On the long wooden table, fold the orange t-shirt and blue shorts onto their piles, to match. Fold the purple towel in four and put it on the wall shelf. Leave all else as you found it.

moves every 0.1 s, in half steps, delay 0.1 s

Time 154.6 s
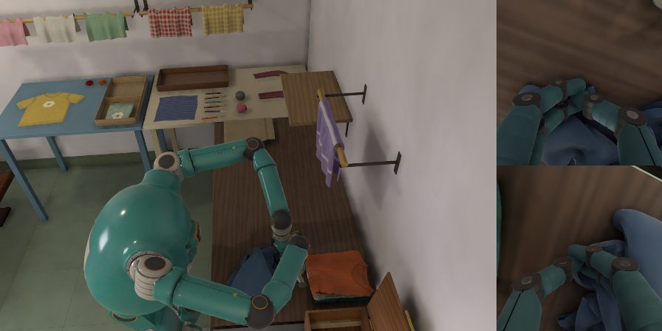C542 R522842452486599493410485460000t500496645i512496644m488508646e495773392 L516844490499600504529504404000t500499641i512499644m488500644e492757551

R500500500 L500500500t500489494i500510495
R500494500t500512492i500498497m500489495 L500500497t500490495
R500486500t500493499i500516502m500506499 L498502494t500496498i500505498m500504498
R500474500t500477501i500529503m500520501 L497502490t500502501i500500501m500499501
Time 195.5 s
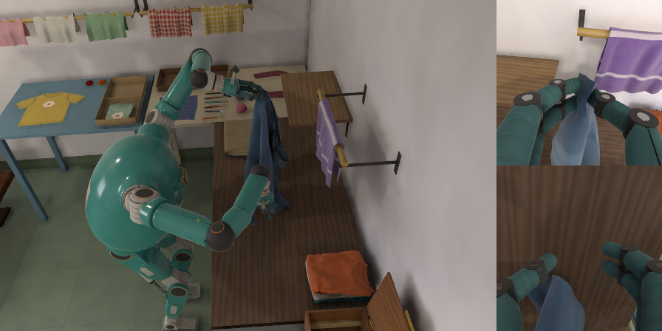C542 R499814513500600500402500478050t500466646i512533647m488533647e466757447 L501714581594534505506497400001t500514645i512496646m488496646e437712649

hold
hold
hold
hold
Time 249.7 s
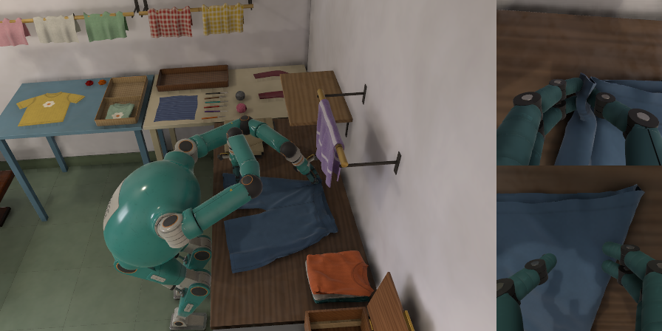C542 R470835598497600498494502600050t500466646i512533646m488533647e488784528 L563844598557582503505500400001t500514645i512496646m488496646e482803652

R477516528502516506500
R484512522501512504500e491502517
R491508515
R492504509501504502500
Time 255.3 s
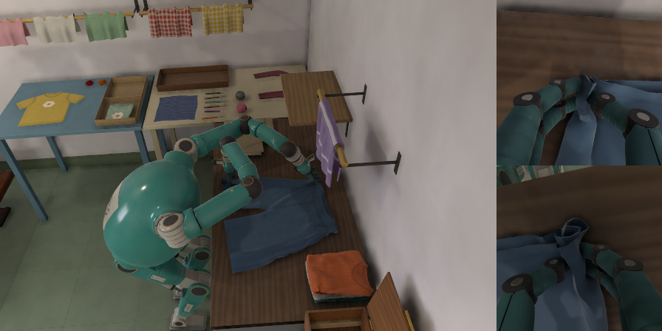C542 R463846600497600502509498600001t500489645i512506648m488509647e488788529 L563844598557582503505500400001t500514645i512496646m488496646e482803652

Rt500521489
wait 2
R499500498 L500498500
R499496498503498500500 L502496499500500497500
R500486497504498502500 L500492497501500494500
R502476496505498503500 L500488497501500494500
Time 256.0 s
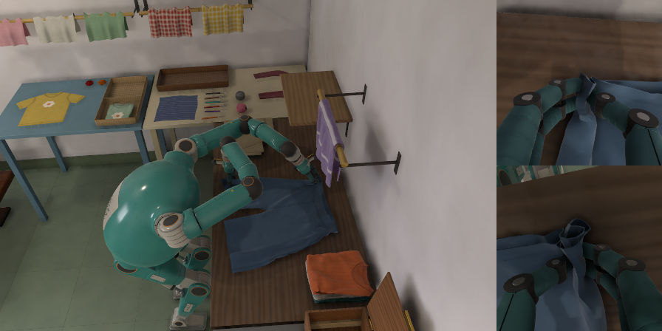C542 R463845600496600504508497600001t500489645i512506647m488508647e489788528 L563843598559581503505500400001t500514645i512496646m488496646e481803652

R502466493508498504500 L500482497502500493500
R503458490509496505500 L500478497503498490500
R501454489509496505500 L501478494503498488500
R502454486509496505500 L501478494503498488500
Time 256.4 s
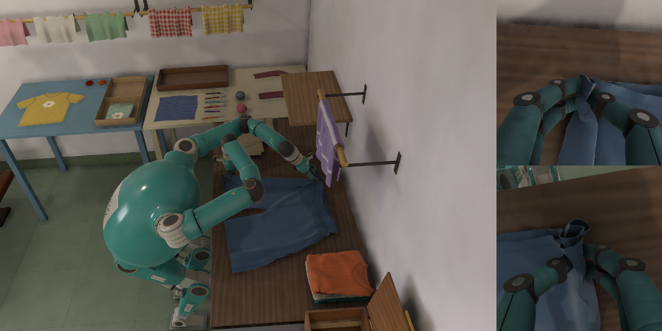C542 R463838598493599509506491599001t500489645i512506647m488508647e490786524 L563839597563578505506501400001t500514645i512496646m488496646e481802653

R502454483511496504500 L501478492503500490500
R502454480511496504500 L501478492502500493500
R504456479511496501500 L501480489503500495500
R506456475511496501500 L502482486503500495500
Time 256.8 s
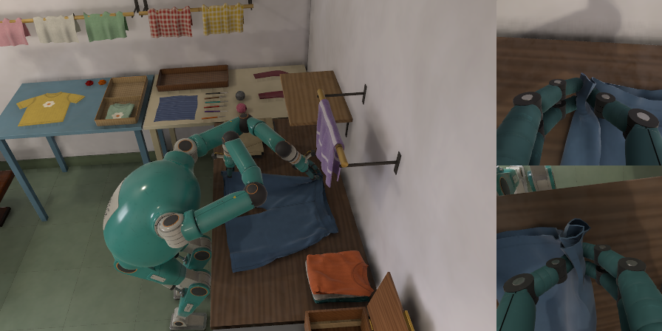C542 R464828595490598517504483598001t500489645i512506647m488508647e492784517 L563834595568573506506503400001t500514645i512496646m488496646e481800652

R505456471511496501500e506482455 L502484486502498493500
R504456469511496501500 L502482486502498493500
R504458469510496500500 L502482486502500493500
R505464468508496501500 L503484485503500495500
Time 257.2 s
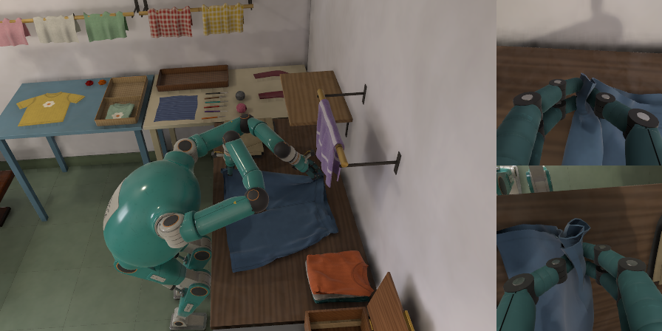C542 R465817587490596526500474596001t500489645i512506647m488508647e494781505 L563830592572569508507505400001t500514645i512496646m488496646e483799649

R507466467511496501500 L503486485503500495500
R506468465511496501500 L502486483503500495500
R506470462510494500500 L504486482
R505472461510494500500 L504486482503500498500
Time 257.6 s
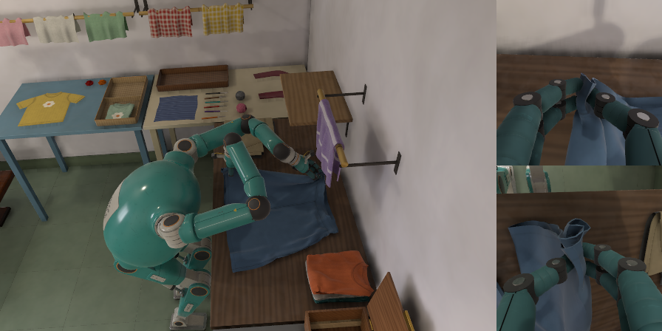C542 R466810580488594534497466594001t500490645i512506647m488508647e495781495 L564827588574567510507507400001t500514645i512496646m488496646e485797646

R506474459510496500500 L502486480
R507474457510494500500 L502486480503498498500
R507476457508494501500 L504486479
R506480459508496501500 L504490482502500499500
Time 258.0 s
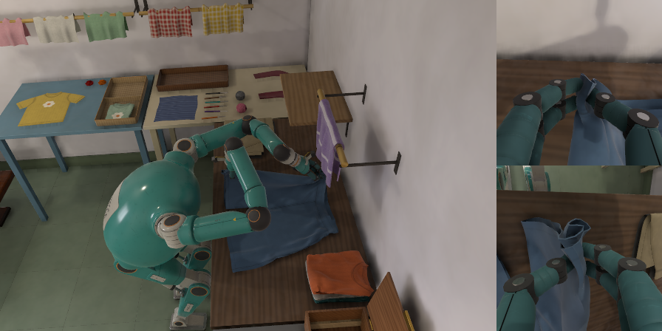C542 R467805571487591540493459591000t500490645i512507648m488508647e495783484 L565824584574566512508509401001t500514645i512496646m488496646e486796642

R506486465507496499500 L502492483502500499500
R505490471506496501500 L503492488
R502492480 L503494490502500499500
R501496489503500500500
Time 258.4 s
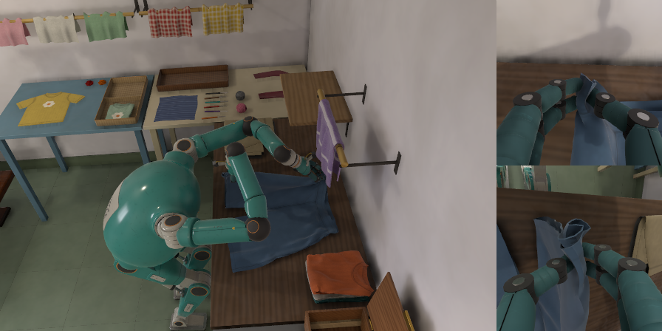C542 R468802564486589544491455589000t500490645i512507648m488508647e494785476 L565822581575565513508510401001t500514645i512496646m488496646e488795639

R501498494
R500498497500500500500
R500500500
hold
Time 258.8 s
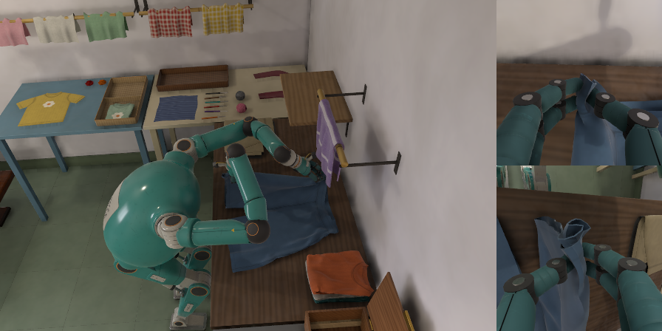C542 R468802564486589544491454589000t500490645i512507648m488508647e494785475 L565822581575565513508510401001t500514645i512496646m488496646e488795638

hold
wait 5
B500496500
B501489500
B502481500
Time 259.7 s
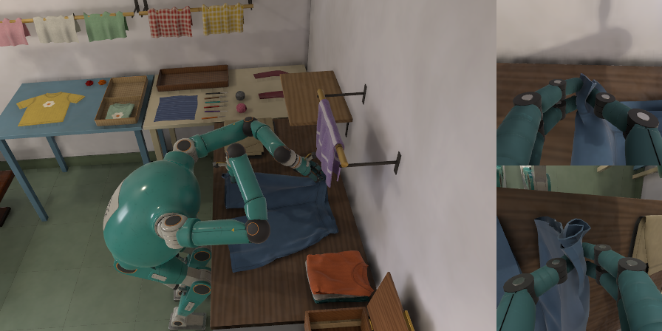C542 R468802563486589544491455589000t500490645i512507648m488508647e494785475 L565822580575565513508510401001t500514645i512496646m488496646e488795638

B503475500
L502500496 B503471500
B503468501
B503468501
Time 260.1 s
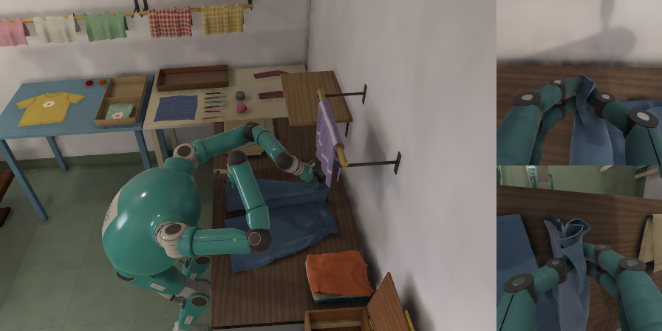C542 R470802550486589544491455589000t500490645i512507648m488508647e496785461 L567822567575565513508510401001t500514645i512496646m488496646e490795624

B503470500
B503473500
B502478500
B501485500
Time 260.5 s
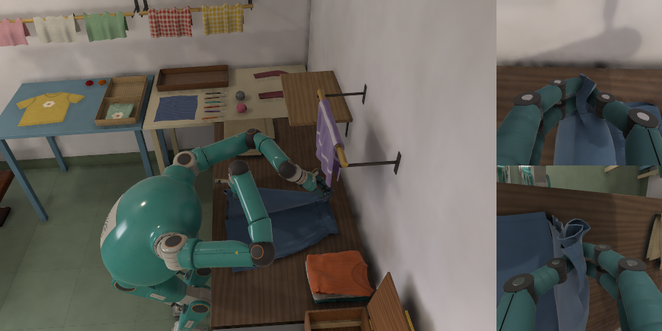C542 R472802538486589544491454589000t500490645i512507648m488508647e498785449 L569822555575565513508510401001t500514645i512496646m488496646e491795613

B500493500
hold
hold
hold
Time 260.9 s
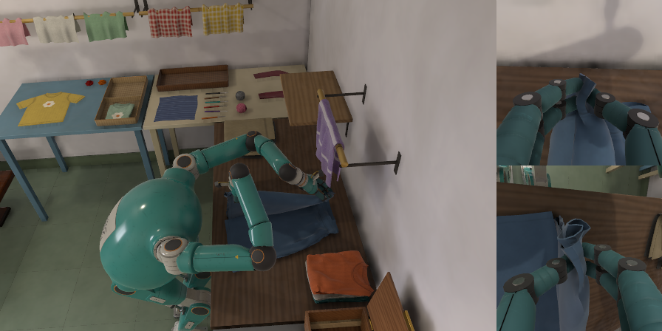C542 R472802536486589544491454589000t500490645i512507648m488508647e498785448 L569822554575565513508510401001t500514645i512496646m488496646e491795611

hold
L500498500
hold
hold
R500500500
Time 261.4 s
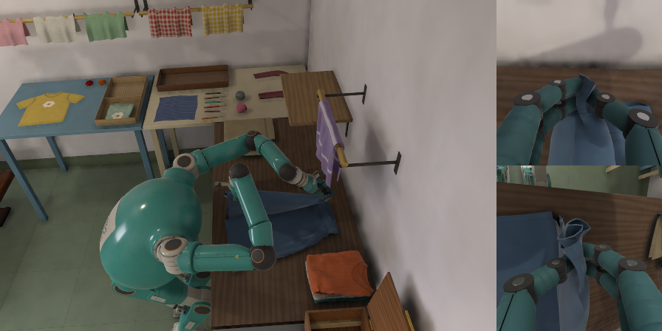C542 R472802536486589544491454589000t500490645i512507648m488508647e498785448 L569822554575565513508510401001t500514645i512496646m488496646e491795611

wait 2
R501502494 L500502497
R501504489500498500500 L501504494501498502500
R505506481503496500500 L503506490504496502500
R507508474503494500500 L503506488505496503500
R507512467504494499500 L505508484505496503500
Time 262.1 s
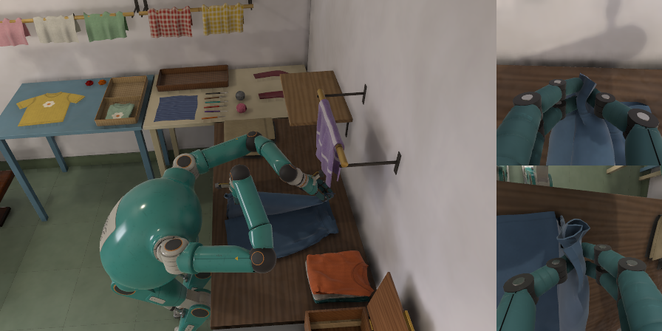C542 R473803533485588545490453588000t500490645i512507648m488508647e498788444 L569822552574566515510512401001t500514645i512496646m488496646e492795608

R509518463504492499500 L505510484507494502500
R509522460506490501500 L504512482508492504500
R509522460506490501500 L504514482508492504500
R507522464504492499500 L503514485508492504500
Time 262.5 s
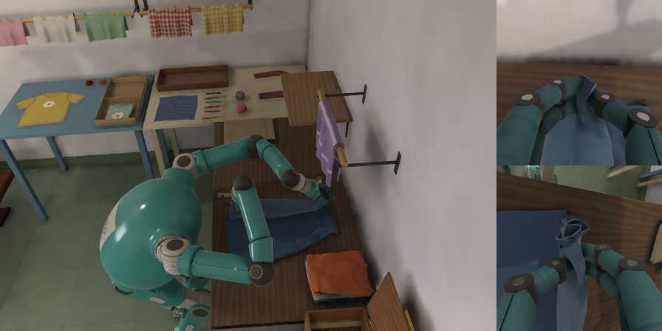C542 R475807525482586547484450585000t500490645i512507648m488508647e496795434 L570825549571567522514517403001t500514645i512496646m488496646e495795600

R507524467503492500500 L503514485508494504500
R507528467503492500500 L502514486505494503500
R507530469503492500500 L502514486505496503500
R505530471502494499500 L503516488505496503500
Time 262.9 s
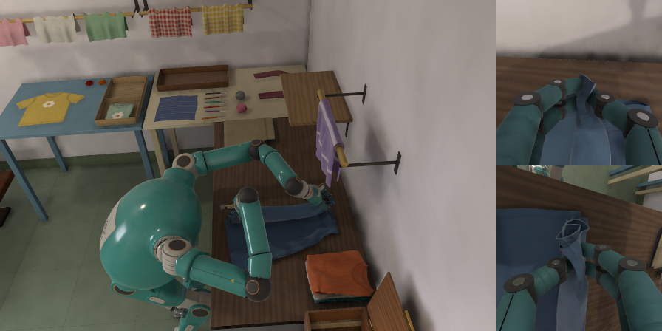C542 R476813518480585548479448583000t500490645i512507648m488508647e492802425 L570828546568568529518522404001t500513645i512496646m488496646e496796593

R503534472502494499500 L501516489504496505500
R505538474504494499500e475524461 L501518489504496505500
R505540474504492499500 L503518490504496505500
R504540476502494499500 L503518490504496505500
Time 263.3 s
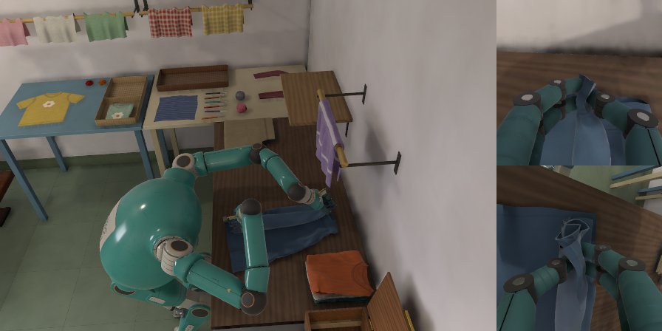C542 R477821512478584549475446581000t500490645i512507648m488508647e487808417 L571832543564569533520526406001t500513645i512496646m488496646e497797588

R502540480502494499500 L501518492504496505500
R504538482502494499500 L501518492505496506500
R503540485503494500500 L501518492505496506500
R502542486504494499500 L501518492504496505500
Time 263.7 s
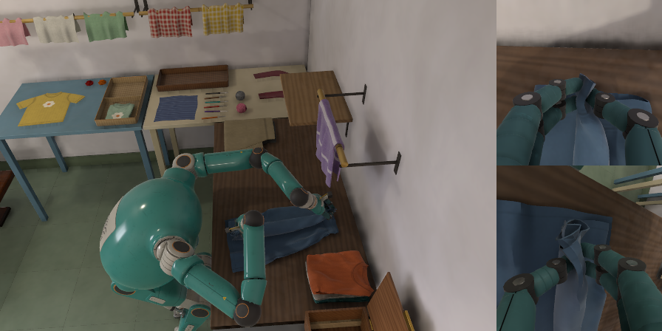C542 R478828508476584549471446579000t500490644i512507648m488508647e484812413 L571835542561571536522529407001t500513645i512496646m488496646e497798584

R501538489 L502516493502496506500
R503532490502498499500 L501514494502498506500
R501524494502496499500 L502510496502498503500
R500516497 L500508497
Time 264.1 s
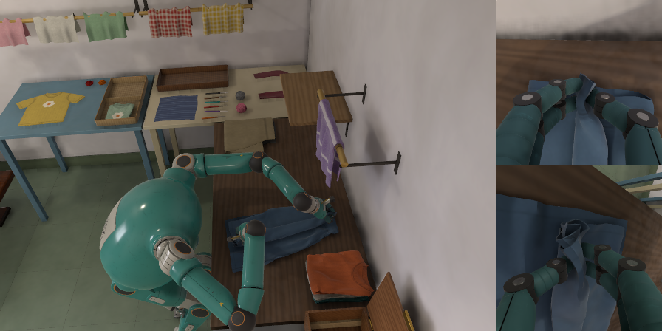C542 R478837505475583550468444576000t500490644i512507648m488508647e479818409 L571839540556572540523533408001t500513645i512496646m488496646e497800578

R502510499
L500502500
hold
hold
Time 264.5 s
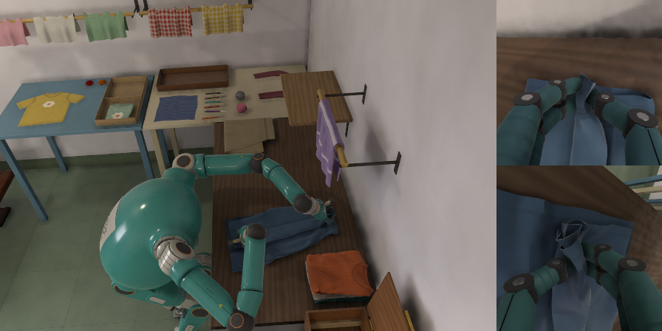C542 R478839505475583550467444576000t500490644i512507648m488508647e479819408 L571840540556572540523533408001t500513645i512496646m488496646e497800578

hold
Rt500517492i500485492m500486493 Lt500483492i500513493m500513493
R498500501497500500500t500498500i500505499m500505500 L501500502498500501500t500501499i500493500m500493500
R498500501496500498500t500473503i500527501m500527502 L501500502497500502500t500527502i500470503m500466502
R500500500494500499500t500458501i500543499m500543500 L500500500496500501500t500537502i500455501m500460502
R500500500493500498500t500462500i500538499m500537499 L500500500493500501500t500533501i500462500
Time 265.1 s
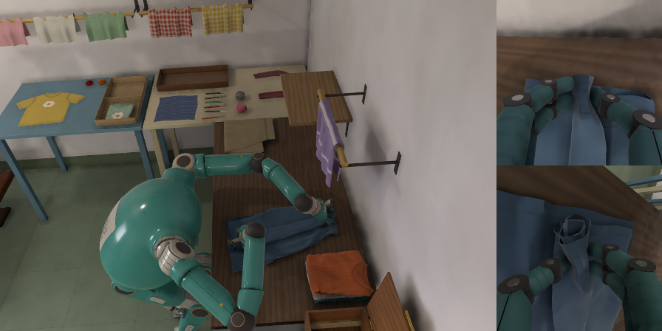C542 R478839505475584549467446577029t500475647i512521648m488523648e480818409 L572840540556573539523532408032t500527646i512479649m488477649e497800578

R500498500489500496500i500524498m500523498 L500500500491500502500t500520498i500476497m500477497
R500498500486500495500t500492499 L500498500490500503500i500490498
R500500500486500495500 L500498500490500503500t500504499
R500500503486500495500i500501500 L500500500490498503500t500501500
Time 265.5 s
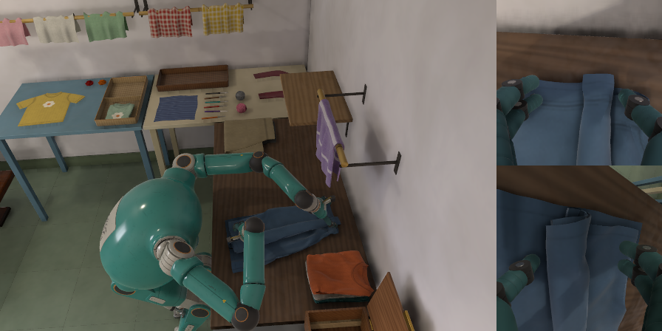C542 R478839505478589540465454582089t500446646i512553647m488553647e484815413 L572840540554577533523525406089t500554645i512448647m488448646e497800581

R498500501485500494500 L500500500490498503500m500499500
R498498501485502494500 L501500502488500501500
R498498501486502495500 L501498502487500503500
R500500503485500497500 L500498500488500504500
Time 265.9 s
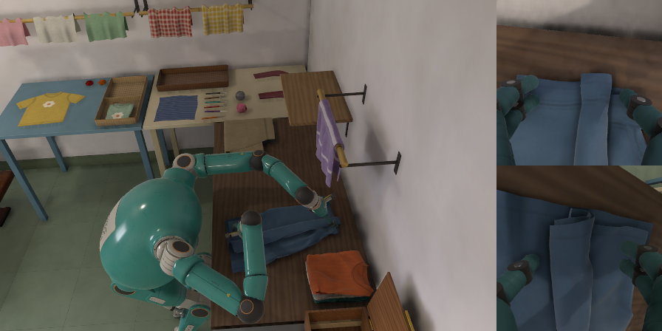C542 R478839505482593531465465587090t500446646i512553647m488553647e488812418 L572840540553581527523517404090t500554645i512447647m488447646e497800584

R501500502485500497500 L500498500490500503500
R500500500485500494500 L500500500488500501500
R500500500485500494500 L500500500487500503500
R498500501486500495500 L500500500488500504500
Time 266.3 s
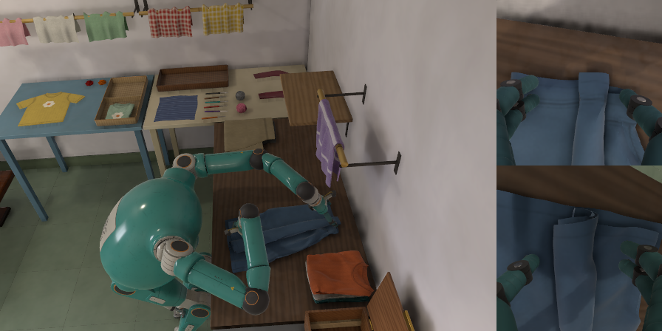C542 R478839505485597520464476590090t500446646i512553647m488553647e492809424 L571840540551584520523509403090t500554645i512447647m488447646e497801586

R500498503486500495500 L501498502490500503500
R498500501485500494500 L501500502488500501500
R498500501484500495500 L500500500487500503500
R498500501485500497500e511474524 L500498500488498504500
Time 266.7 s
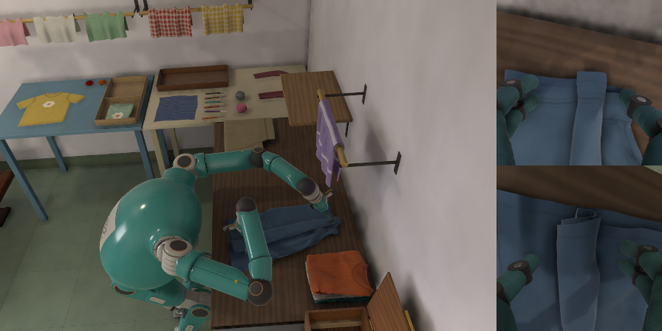C542 R478839505489599509463487592090t500446646i512553647m488553647e495806431 L572840540549586512522501403090t500554645i512447647m488447646e497802589

R500500500486500495500 L501498502490498503500
R500500500485500494500e508470524 L500500500488500501500
R500500503485500494500e508468527 L500500500488500501500
R500500503486502495500e506468523 L501500502488500504500
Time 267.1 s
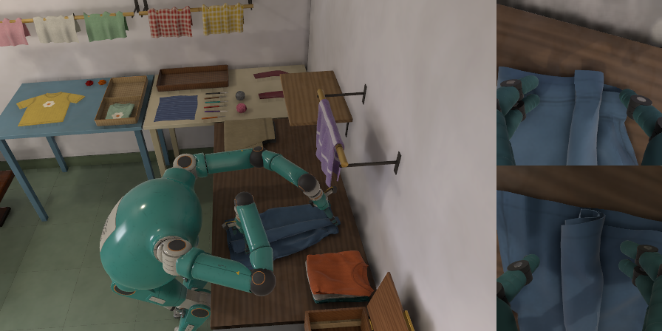C542 R478839505492600499463498593090t500446646i512553647m488553647e497801435 L572839540548588506523494403090t500554645i512447647m488447646e497802591

R500500500486502495500 L500498500488500504500
R500500500486500495500e504470528 L500498500488500501500
R498500501486500495500 L500500500488500501500
R498500501486500495500e504470528 L501500502490500503500
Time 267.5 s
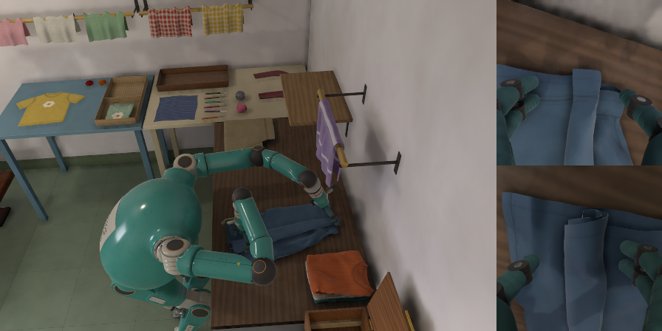C542 R478839505495599489464509593090t500446646i512553647m488553647e498795440 L572839539546589499524486404090t500554645i512447647m488447646e497803594

R500500500488500497500 L500500500491500502500
R500500500490500497500e500476516 L500500500494500502500
R500500500493500498500e497474510 L500500500494500502500
R500500500496500498500e497478505
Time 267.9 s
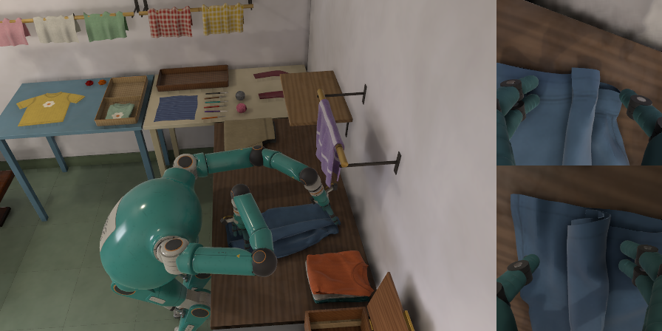C542 R478839505497598480464518592090t500446646i512553647m488553647e498788445 L572839539544590493524480405090t500554645i512447647m488447646e496804596

Re495482504
hold
hold
hold
